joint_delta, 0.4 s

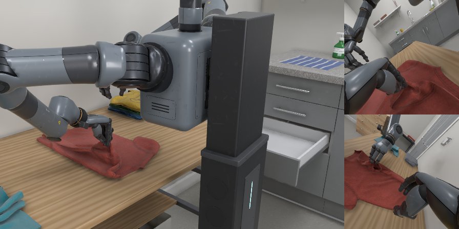R joints 105 85 -126 111 -34 33 109, 487 -160 955, 1 1 -100, 30 96 1, 40, tips 17 18 124, 26 75 124, 6 75 124, -15 75 121. L joints 74 74 -115 123 -19 21 72, 344 42 855, -8 -27 -96, 7 96 -28, 0, tips 13 -45 122, 23 -40 121, 6 -55 126, -13 -47 121. Torso joints 635. Base. Camera -498 900 1394, 52 -78 -34, -83 -56 2

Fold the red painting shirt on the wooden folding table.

R500500500500500500499499t500500500i500500500m500500500r500500500 L542410461489481414556500t511463478i499515491m500517491r500500500 B500500500
